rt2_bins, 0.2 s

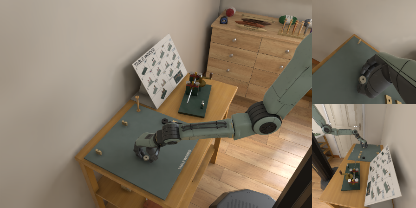R 628 128 28, 1 0 -100, 96 -29 1, 34, tips 20 30 148, 30 82 150, 8 83 150, -14 49 79. Base. Camera 332 761 976, 26 -70 -66, -94 -34 -2

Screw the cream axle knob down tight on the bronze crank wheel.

0 128 128 128 128 128 128 197 128 131 128 128 125 128 128 124 128 128 128 128 128 128 128
